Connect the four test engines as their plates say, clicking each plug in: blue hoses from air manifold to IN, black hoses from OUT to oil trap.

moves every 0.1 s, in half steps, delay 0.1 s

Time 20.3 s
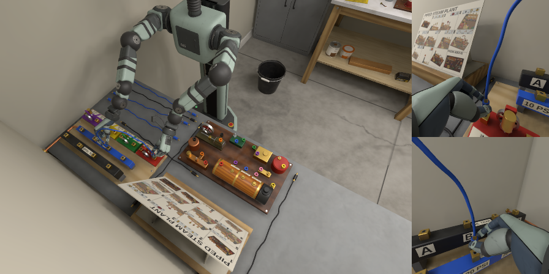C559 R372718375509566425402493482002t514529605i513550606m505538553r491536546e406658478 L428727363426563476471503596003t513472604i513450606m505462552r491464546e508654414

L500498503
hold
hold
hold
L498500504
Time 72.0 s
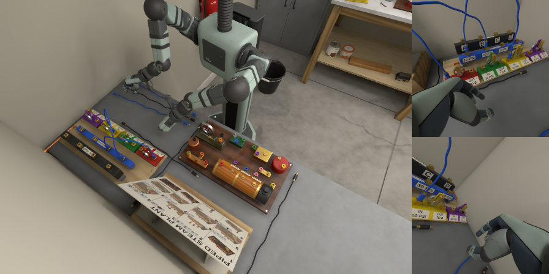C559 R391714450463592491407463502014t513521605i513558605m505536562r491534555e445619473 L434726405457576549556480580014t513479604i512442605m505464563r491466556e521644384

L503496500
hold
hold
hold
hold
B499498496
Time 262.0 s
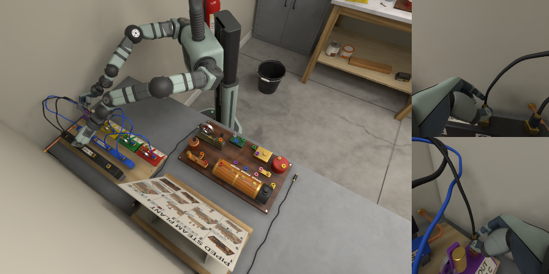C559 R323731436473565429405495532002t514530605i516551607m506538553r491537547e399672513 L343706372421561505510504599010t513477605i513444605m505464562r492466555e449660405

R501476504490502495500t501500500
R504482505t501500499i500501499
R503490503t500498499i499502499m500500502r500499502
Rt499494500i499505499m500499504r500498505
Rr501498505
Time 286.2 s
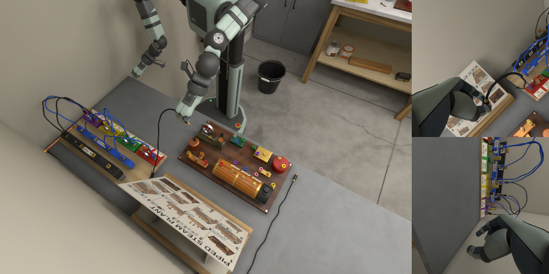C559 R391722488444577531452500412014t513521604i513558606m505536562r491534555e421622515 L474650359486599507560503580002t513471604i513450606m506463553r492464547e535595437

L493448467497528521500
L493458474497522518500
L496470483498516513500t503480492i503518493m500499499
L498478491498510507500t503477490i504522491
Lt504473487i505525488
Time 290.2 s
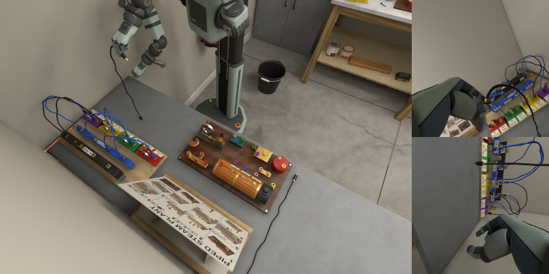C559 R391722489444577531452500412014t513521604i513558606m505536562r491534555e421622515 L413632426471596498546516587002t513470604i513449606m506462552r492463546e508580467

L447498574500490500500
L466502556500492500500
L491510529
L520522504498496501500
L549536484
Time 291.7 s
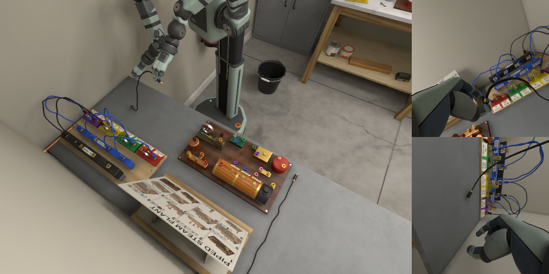C559 R391722489444577531452500412014t513521604i513558606m505536562r491534555e421622515 L444665420471595496539516591002t513470604i513449606m506462553r492463546e521581458

L569572473
L564576474
L561576476
L557574480
L548568482
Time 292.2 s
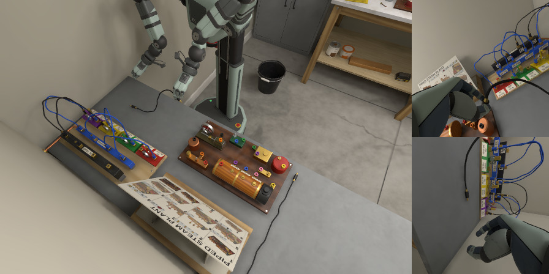C559 R391722488444577531452500412014t513521604i513558606m505536562r491534555e421622515 L461685412471596496539516591002t513470604i513449605m506462553r492463546e530590442

L542566488
L536562490
L533560490
L531556490
L528550492
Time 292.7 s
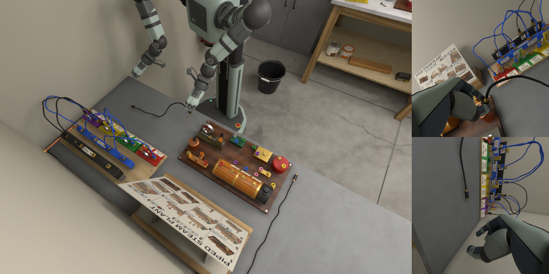C559 R391722488444577531452500412014t513521604i513558606m505536562r491534555e421622515 L472703408471596495538516591002t513470604i513449605m506462553r492463546e538605430

L522540495e536552477
L514526498e530538485
L508514501e515522493
Le503508497
L500498503500502500500
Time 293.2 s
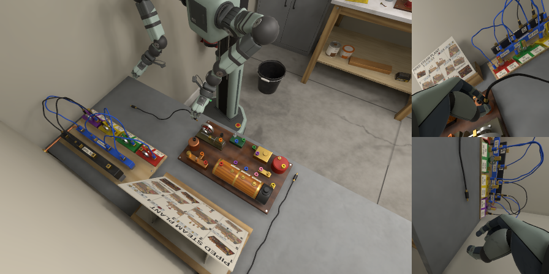C559 R391722488444577531452500412014t513521604i513558606m505536562r491534555e421622515 L476712406471596495538516591002t513470604i513449605m506462553r492463546e546616425

hold
L500498503
R500500497
R498504489499498498500
R496512474497498497500
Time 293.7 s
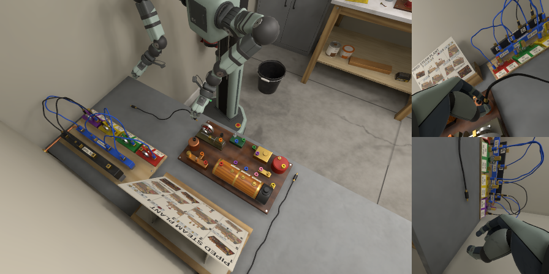C559 R391722488444577531452500412014t513521604i513558606m505536562r491534555e421622515 L476712406471596496539516591002t513470604i513449605m506462553r492463546e546616425

R493518456496498493500
R493522443495498491500
R492524436494498490500
R493526437495498491500
R493528440495498491500
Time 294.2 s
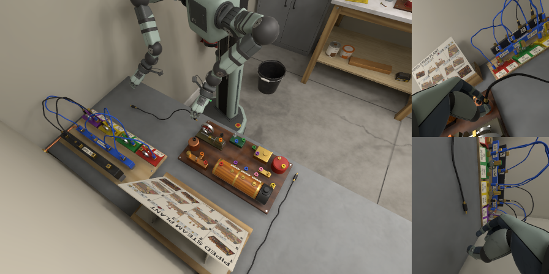C559 R389728473449582527454500411014t513521604i513558606m505536562r491534555e420627514 L476712406471596496539516591002t513470604i513449605m506462553r492463546e546616425

R496530443495498494500e489552493
R494530447496498495500e490554495
R492530451498498494500e499550493
R495528451498498494500e508550488
R498524457496498495500e508546491
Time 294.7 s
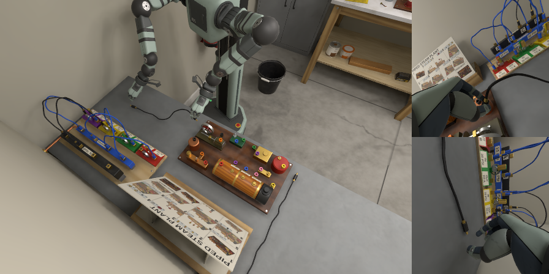C559 R387737458454585524455501411014t513521604i513558606m505536562r491534555e419639512 L476712406471596496539516591002t513470604i513449605m506462553r492463546e546616424

R498516473e502538496
R498510486497500497500e499526498
Re499512498
hold
hold
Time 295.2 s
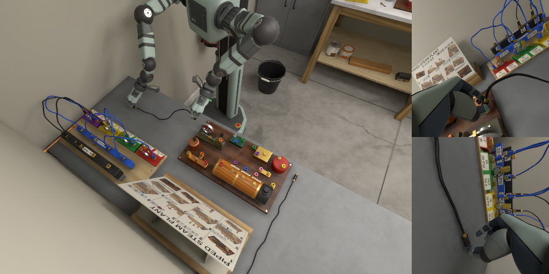C559 R386740452456587522455500411014t513521604i513558606m505536562r491534555e419647511 L476712406471596496539516591002t513470604i513449605m506462553r492463546e546616425

hold
R501498502
hold
R500506503
R498514504
R498520501498500501500
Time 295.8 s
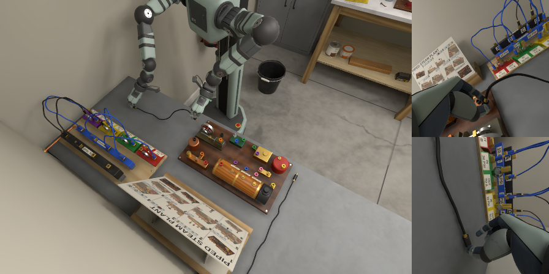C559 R386742452456587522455500411014t513521604i513558606m505536562r491534555e420648510 L476712406471596496539516591002t513470604i513449605m506462553r492463546e546616425

R500524500
R501522502
R501516504
hold
hold
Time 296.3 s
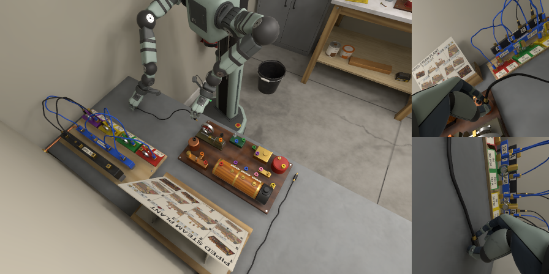C559 R386747451455587522455499411013t512521604i513558606m505536562r491534555e421653510 L476712406471596496539516591002t513470604i513449605m506462553r492463546e546616425

R500500503
hold
Rt500503500i500496500
R500502503t500505500i500494500
Ri500494500
Rt501505500i501493500
Rt500505500i501492499
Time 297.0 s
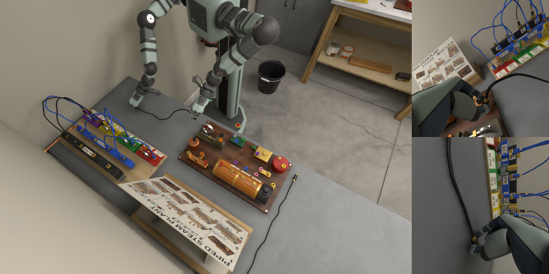C559 R386747451455587522455499411009t512525605i512555606m505537562r491534555e421653510 L476712406471596496539516591002t513470604i513449605m506462553r492463546e546616425

Ri501491499
Rt500505500i501491499
Rt501508497i502489496
Rt502517493i504480491m500500497r500500497
Rt503525488i505473486
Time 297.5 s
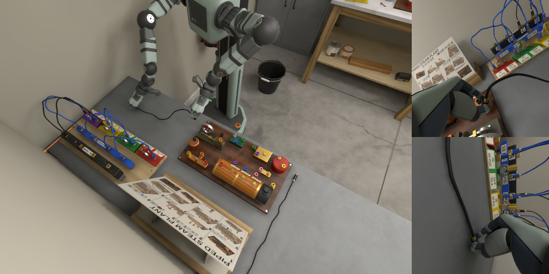C559 R386747451455587521455499411003t512528605i513551607m505537562r491534555e421653510 L476712406471596496539516591002t513470604i513449605m506462553r492463546e546616425

Rt503524489
Rm500500497r500500498
Rt504523490r500500498
R504500505m500500497r500500498
R505492506
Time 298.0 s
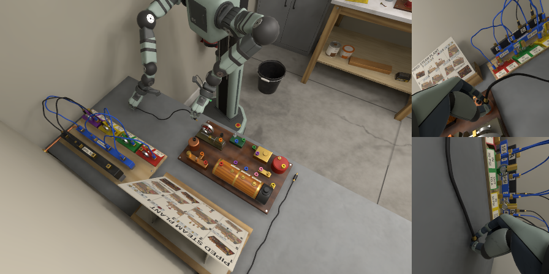C559 R386747451455587522455499411001t512530604i514550606m505537558r491534552e421653510 L476712406471596496539516591002t513470604i513449605m506462553r492463546e546616425

R507480502m500500497r500500498
R506464498t504517493i503479491
R507462499t503510497i501487495m500500498r500501498
R506468500m500501498r500501498
R504480502500502500500
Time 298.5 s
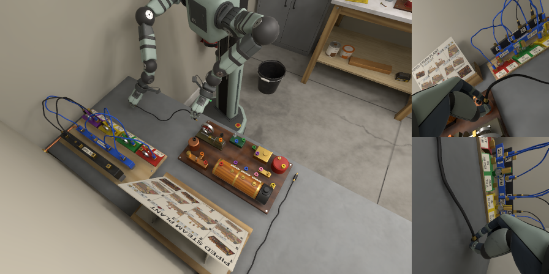C559 R387741450455587522455499411002t513529604i513550606m505537554r491534549e421648510 L476712406471596496539516591002t513470604i513449605m506462553r492463546e546616425

R501490502t501512496r500501499
hold
hold
hold
R500498506 L500498503
R499498508 L497498505 B500501501
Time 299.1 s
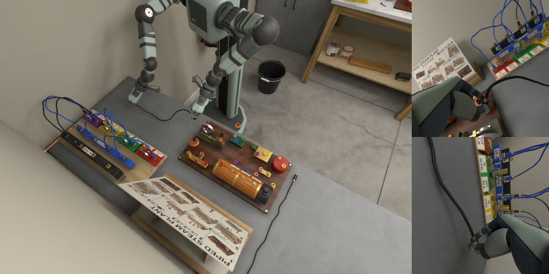C559 R388739450455587522455500411003t513528604i513549606m505538553r491536547e421646510 L476712406471596496539516591002t513470604i513449605m506462553r492463546e546616425

R495498512 L494498508 B501501504
R493498516500502500500 L491498511500502500500 B502502506
R490498522500504500500 L486498512500504500500 B503502508
R488498526500504500500 L482498516500504500500 B503503509
R486498533500504500500 L482500518500504500500 B503504511
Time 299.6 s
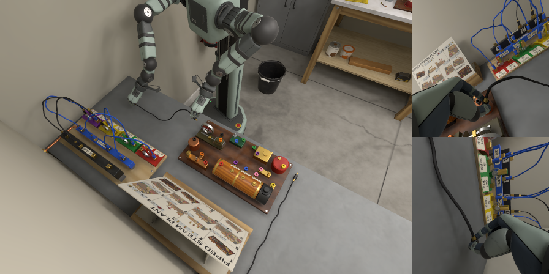C559 R387739450455587522455500411003t513528604i513549606m505538553r491536547e419645508 L476711406471596496539516591002t513470604i513449605m506462553r492463546e545616424

R484498540500506500500 L477498522500506500500 B504505513
R483498541500506500500e475496516 L475498524500506500500 B505505515
R481498543500506500500 L471498525500506500500 B505505516
R478500548500508500500 L467498526501508502500 B505506517
R477498554500508500500 L465498530500508500500 B505506519
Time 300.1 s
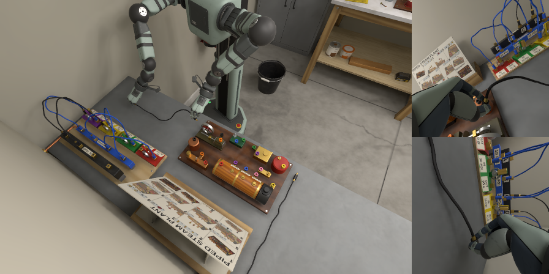C559 R387739451455587522455500411003t513528604i513549606m505538553r491536547e415642505 L476712406471596496539516591002t513470604i513449605m506462553r492463546e542614421

R477498556500508500500 L465498530500508500500 B506507521
R476498558500508500500 L462498533500508500500 B507507522
R474498559500510500500 L461498531500510500500 B507508522
R471500562500510500500 L458498534500510500500 B507508523
R471500562500510500500 L458498534498508501500 B507508523
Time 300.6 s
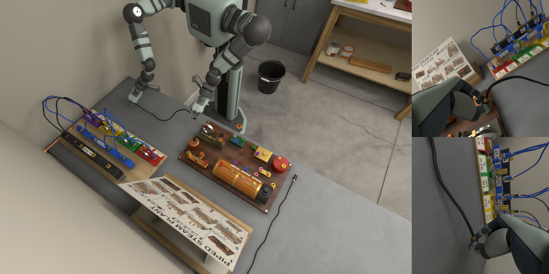C559 R388739451455587522455500411003t513528604i513549606m505538553r491536547e411638498 L475711406471596496539515591002t513470604i513449605m506462553r492463546e538612418

R472498563500510500500 L459498535498510501500 B507508523
R472498566500510500500e468494530 L457498536500510500500 B507508524
R472498566500510500500e466496531 L456498538500510500500 B507508525
R471498564500510500500 L455498536500510500500 B507508525
R471498564500510500500 L456498535500510500500 B507508524
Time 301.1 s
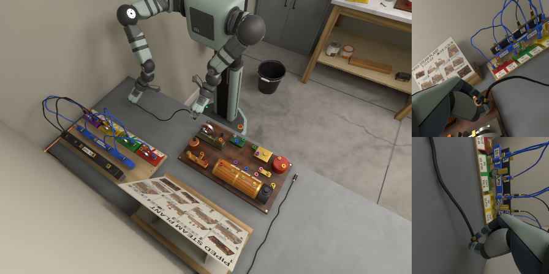C559 R387739451455587522455500411003t513528604i513549606m505538553r491536547e406636491 L476711406471596496539516591002t513470604i513449605m506462553r492463546e532610417

R474500562500510500500 L461500534500510500500e451502508 B507508523
R474500562500510500500 L461498534500510500500e454504508 B507508523
R474498559500508500500 L461498531500508500500e454502511 B507508522
R476498558500508500500 L461498531500508500500 B507507522
R477498554500508500500 L465498530500508500500 B506507520
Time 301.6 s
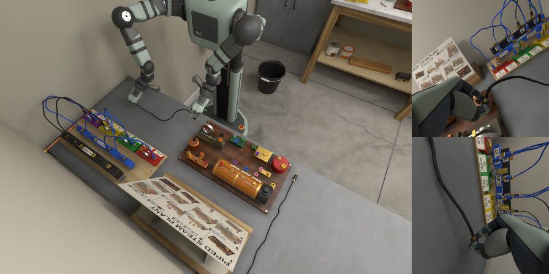C559 R387739451456587522455500411003t513528604i513549606m505538553r491536547e404634484 L476712406471596496539516591002t513470604i513449605m506462553r492463546e529610416

R478498551500508500500 L467498529500508500500 B506506519
R479498549500508500500 L468498527500508500500 B505506518
R482498544500506500500 L471500525500506500500 B505505517
R484500540501506502500t500513495i502488496 L474500522498506501500 B504505515
R486500536501506502500 L479498521 B504505514
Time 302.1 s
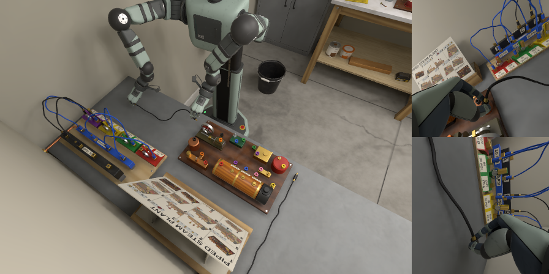C559 R387739451456587522455500411003t513528604i513549606m505538553r491536547e402632478 L475712406472596496539515591002t513470604i513449605m506462553r492463546e527609416

R488498532500504500500 L480498517501504502500 B504504512
R489496528500504500500 L485498516500504500500 B504503510
R491498521500504500500 L488498513500504500500 B503503508
R493500516 L489498512 B501502506
R498498513 L494498508 B501501504
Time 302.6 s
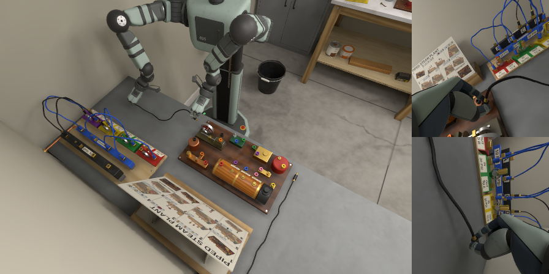C559 R387739450455587523455500411003t512529604i513550606m505538553r491536547e402632474 L476711406471596496539516591002t513470604i513449605m506462553r492463546e527609416

hold
hold
hold
R503498500 L501498502
Re500500503 Le506502500
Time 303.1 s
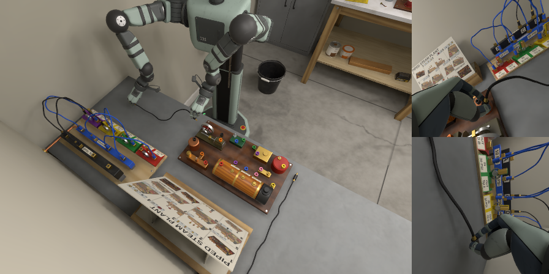C559 R387739451455587522455500411003t512529604i513550606m505538553r491536547e401632474 L475711406471596496539516591002t513470604i513449605m506462553r492463546e526609417

R503496503e500500506 Le510502505
R503496503e499502508 Le515504508
Re501502510 L503496503e518504508
Re500504513 Le520506511
Re500504516 Le523508515
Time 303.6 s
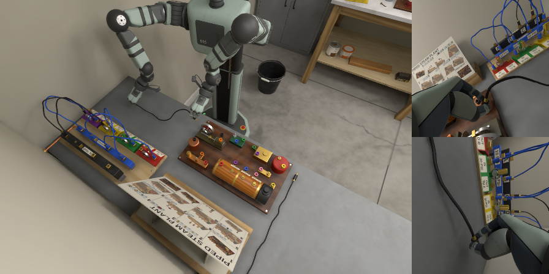C559 R387739451455587522455500411003t512529604i513550606m505538553r491536547e401632476 L475711406471596496539516591002t513470604i513449605m506462553r492463546e529610419

Re502506517 Le526512515
Re503506519 L501498502e526512515
Re503506519 Le526512515
Re504506517 Le526514515
Re503508516 Le522514513
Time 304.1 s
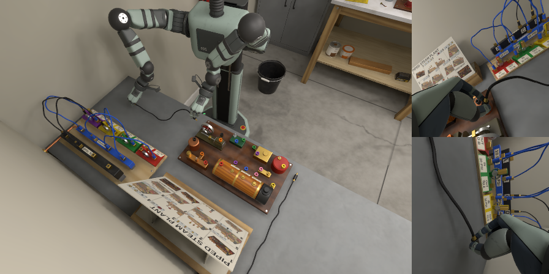C559 R387738451455587522455500411003t512529604i513550606m505538553r491536547e402633480 L475711406471596496539516591002t513470604i513449605m506462553r492463546e535613423

Re502508514 L503500500e518512511
R501500502t502512497e502506511 Le514512507
Re502506506
hold
hold
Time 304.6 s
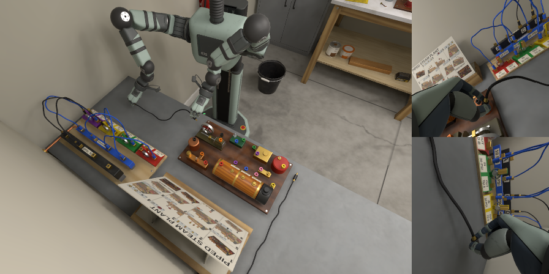C559 R387739451455587522455500411003t513529604i513550606m505538553r491536547e402635484 L475711406471596496539516591002t513470604i513449605m506462553r492463546e539615426

hold
hold
R503492500499502498500
R506484500496502498500 L500500503
R506474500493504498500 L500500503500498503500
R503466500490506498500 L500500500501496504500
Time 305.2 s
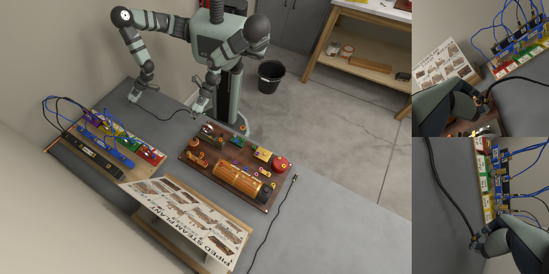C559 R387737451456587522454499411003t513529605i513550606m505538553r491536547e403633485 L475711406471596496539516591002t513470604i513449605m506462553r492463546e539615426

R499464498486510493500 L503500495502494506500
R492466497481514490500 L507500489502494509500
R485474497475516490500 L510500481502492511500
R477480498472518489500 L513502475505490512500
R475484498472520489500 L515502471505490512500
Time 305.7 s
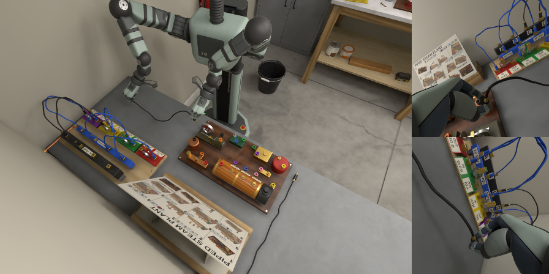C559 R386729449464592512445489417003t513529605i513550606m505538553r491536547e400629495 L476711404465594496533516593002t513470604i513449605m506462553r492463546e541617424

R475486498471520488500 L516502470503490513500
R476486497471520488500e470522554 L516502470503490513500
R479486494471520488500e475524548 L513502473503490510500
R482482492470520489500e483516538 L506500474503490510500
R488478489470518489500 L500498476503490513500
